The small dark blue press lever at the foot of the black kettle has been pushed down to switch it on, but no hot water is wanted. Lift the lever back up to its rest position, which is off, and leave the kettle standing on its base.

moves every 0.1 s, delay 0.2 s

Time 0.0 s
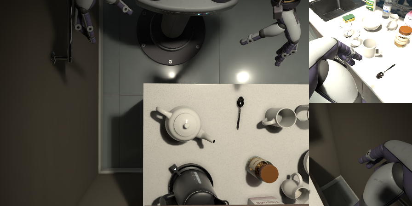C592 R469662303532585459417504444106t516488636i528615637m506616638r482616634 L583674287468586460409484539106t517512636i528385637m506384638r482384634

hold
Rt508504502i500504499m500501500
Rt541529501i502517492m500512499r500505499
Rt563562486i503527485m500527494r498516494
Rt556590463i504538472m500542482r497530486
Rt513597448i503527478m500540477r497530483
Rt485569459m500524484r497528478
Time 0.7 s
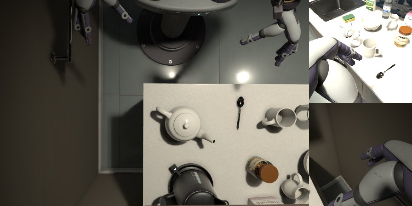C592 R469662303532585459417504444092t570527632i531636627m506634635r481626631 L583674287468586460409484539106t517512636i528385637m506384638r482384634

Rm500510491r499511490
Rt486510496i500502497m500501499r500504496
Rt491499506i499493507m500471520r501489510
Rt490488514i498481517m500409523r506444526
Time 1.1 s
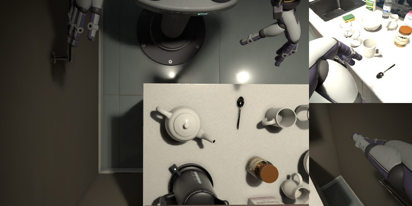C592 R469662303532585459417504444035t568610584i533657608m506667615r478656611 L583674287468586460409484539106t517512636i528385637m505384638r482384634

Rt483481518i497475520m500373484r510391503
Rt478480513i497475517m500394449r509387466
Rt480486508i498484510m500448451r506425443
Rt489493502r502473462
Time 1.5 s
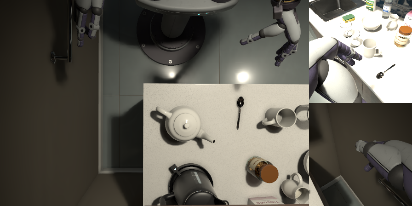C592 R469662303532585459417504444000t552597600i531636626m505557629r486574633 L583674287468586460409484539106t517512636i528385637m506384638r482384634

Rt496497499m500497489
Rt500498501i500499500m500498492r500498491
R502502494503500500500t500498500 L497501494500502499500
R506506484506499499500 L493502483499505497500
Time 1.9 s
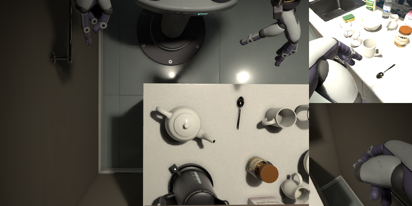C592 R469662303532585459417504444000t536588604i529625633m505529590r489526585 L583674287468586460409484539106t517512636i528385637m506384638r482384634

R511512471510497498500r500500498 L488502472498509494500
R514517461513496497500 L484502464496512493500
R515520455513495495500 L482503459496513492500
R515522453511494493500 L481503457495513492500
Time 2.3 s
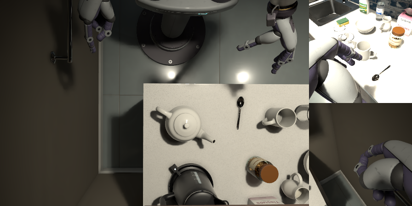C592 R473666294535589470419512443000t536586604i529624633m505528584r489524577 L579674279470587461413491548106t517512636i528385637m506384638r482384634

R514523455508493493500 L481502458495513492500
R514523455507492492500 L481501458494513491500
R513524456505492491500 L480502458494513491500
R513525457503492491500 L481502460494513491500
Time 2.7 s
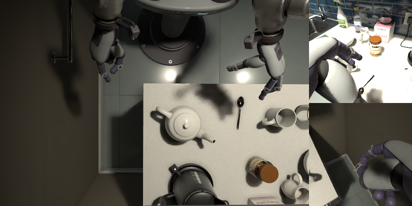C592 R480676274546588489427530438000t536586604i529624633m505528584r489524577 L571675260473588462424505565106t517512636i528385637m505384638r482384634

R513525457501492490500 L481502460493512491500
R513527456500492490500 L481502459493512491500
R512526459498492491500 L481502461493512491500
R513528459497492490500 L481503461492512491500
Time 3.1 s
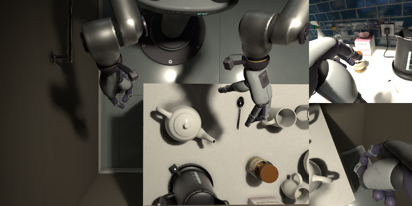C592 R485686258557582499439542432000t536586604i529624633m505528584r489524577 L563676244478589459437519576106t517512636i528385637m506384638r482384634

R513529460496493490500 L481504461492511490500
R514529461495493491500 L483504461492510490500
R514530461494493491500 L482506460491511490500
R515531461493494491500 L482507461491511490500
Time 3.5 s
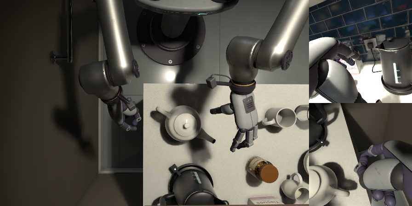C592 R491698240568573504455547424000t536586604i529624633m506528584r489524577 L556678226484587454456535582106t517512636i528385637m506384638r482384634

R515532462492494491500 L482509461491510489500
R516532465492494492500 L484511463492509489500
R517534466492495492500 L484515464492509489500
R518535469491496492500 L486517465492508489500
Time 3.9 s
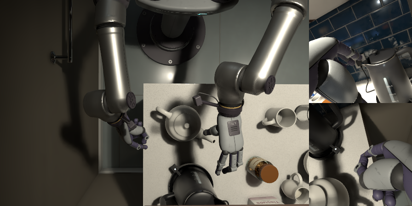C592 R498711223577564506469544416000t536586604i529624633m506528584r489524577 L548681209490583446476551583106t517512636i528385637m506384638r482384634

R517532474492497493500 L488518470493507490500
R515526481494498495500 L492517478495505492500
R510516490496498497500 L496511488497503495500
R504507496 L499505495
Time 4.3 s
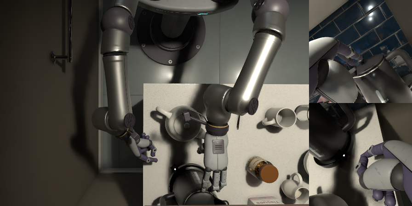C592 R507727208583555504481535408000t536586604i529624633m505528584r489524577 L542689193498578437498563578106t517512636i528385637m506384638r482384634

hold
L500499500499500500500
hold
hold
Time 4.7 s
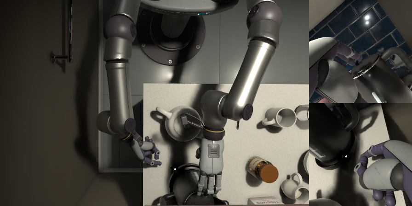C592 R508730206584554504483533407000t536586604i529624633m505528584r489524577 L541691190499577436501564577106t517512636i528385637m505384638r482384634

R501501500 L500501499
R505504498 L497504495
R510508496 L494507490501500500500
R514512494 L494510489
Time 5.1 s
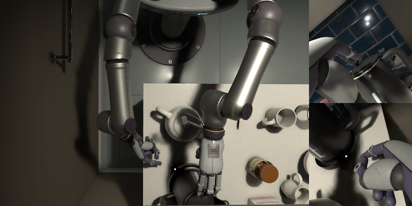C592 R509730206584554504483533407000t536586604i529624633m506528584r489524577 L541691190499576435501565576106t517512636i528385637m505384638r482384634

R516513493 L495511491
R514511494 L496510494
R511509496 L497510496
R510508497 L498507498
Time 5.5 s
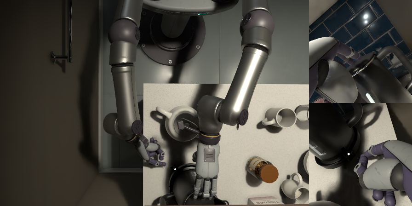C592 R515735204584554504483533407000t536586604i529624633m505528584r489524577 L538695186499577436502564577106t517512636i528385637m505384638r482384634

R509507497 L499507499
R506504497 L499508499
R504502498 L500508500
L500508500m500502501
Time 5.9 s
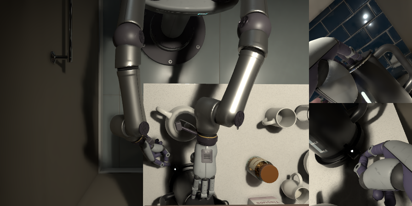C592 R519738202584554504483533407000t536586604i529624633m505528584r489524577 L538697185499576435501565576106t517512636i528384637m505383637r482384634

Lm500503501
Li500502501m500504501
hold
hold
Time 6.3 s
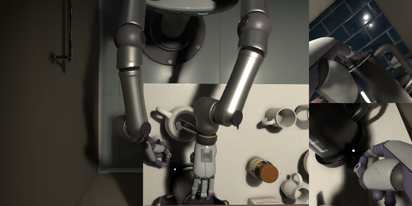C592 R520739202584554504483533407000t536586604i529624633m505528584r489524577 L538698185499576435501565576106t517512636i529384637m505382637r482383634

R500497500 Lm500505502
R500494499 Li500502501r500501500
R500492499 Li500503501m500506502
R500493499499501499500
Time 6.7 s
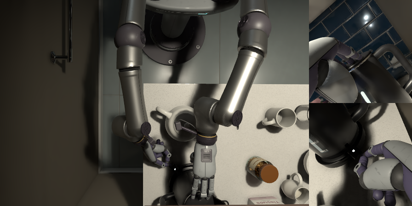C592 R520738202584554504483533407000t536586604i529624633m506528584r489524577 L538698185499576434501566576106t517512636i528384637m505382637r482384634

R498492500
R496494501 L500507500m500506501
R491493503 L500501500503500501500m500506501
R485487505 L500494502504499503500m500506501
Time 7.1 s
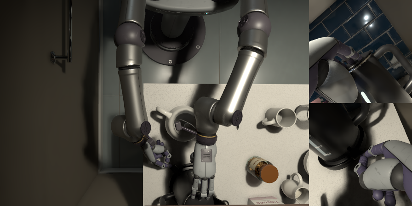C592 R519735202585553503482533407000t536586604i529624633m506528584r489524577 L538697185499575434501566575106t517512636i528385637m505383638r482384634

R478480508 L502485508505497504500
R472474510 L504476516505495506500i500499500
R469471511 L507473528506494508500m500498500
R470472511 L510477536507494509500i500498499m500496499
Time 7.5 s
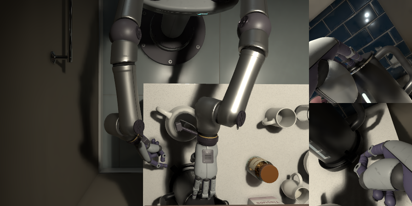C592 R513729204585553503482533407000t536586604i529624633m506528584r489524577 L538695186497578437497563578106t517512636i528387638m506388639r482384634

R474477510 L513479540507494509500m500496499
R479484508 L514483540506494508500
R489491505 L514486535505494507500m500499500
R496497501 L510490527505495506500
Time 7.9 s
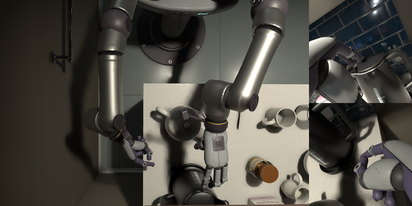C592 R499717209585553503482533407000t536586604i529624633m505528584r489524577 L543683203491583445480553583106t516513636i528385637m506385638r482384634

L506495515
hold
hold
hold
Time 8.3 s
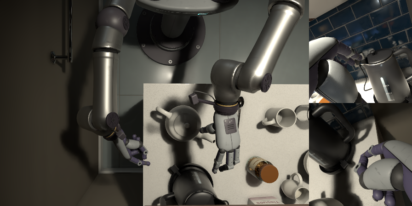C592 R497715210585553503482533407000t536586604i529624633m505528584r489524577 L546679213488585448472547584106t517513636i528385637m506384638r482384634

hold
Rt499493509i500499501m500502506r500500501
Rt496469526i500496502m500513526r500505515
Rt490439535i499493504m500542547r498530547
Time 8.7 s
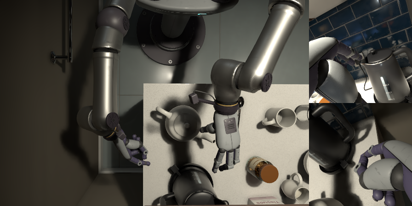C592 R497715210585553503482533407000t536586604i529624633m506528584r489524577 L546680213488585448472547584106t517513636i528385637m505384638r482384634

Rt483415524i499492504m500572547r495568556
Rt485438510m500573528r493585539
Rt489457496
Rm500523499
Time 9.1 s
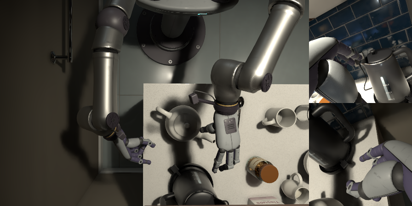C592 R497715210585553503482533407066t524516640i529617637m505580636r487567631 L546680213488585448472547584106t517513636i528385637m506384638r482384634

Rt498490497r499510498
hold
hold
hold
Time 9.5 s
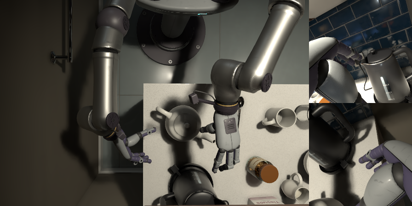C592 R497715210585553503482533407106t517489636i528615637m505615638r482615634 L546680213488585448472547584106t517513636i528385637m506384638r482384634

hold
hold
hold
hold
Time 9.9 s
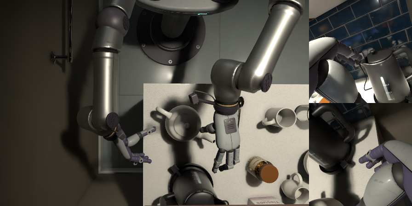C592 R497715210585553503482533407106t516488635i528615637m505616638r482616634 L546680213488585448472547584106t517513636i528385637m505384638r482384634

hold
hold
hold
hold
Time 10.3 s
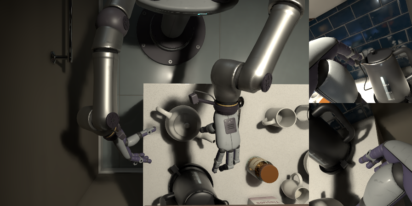C592 R497715210585553503482533407106t516488635i528615637m505616638r482616634 L546680213488585448472547584106t517513636i528385637m506384638r482384634

hold
hold
hold
hold
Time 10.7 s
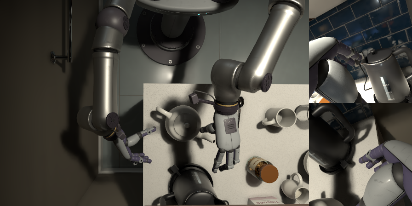C592 R497715210585553503482533407106t516488635i528615637m506616638r482616634 L546680213488585448472547584106t517513636i528385637m505384638r482384634

done
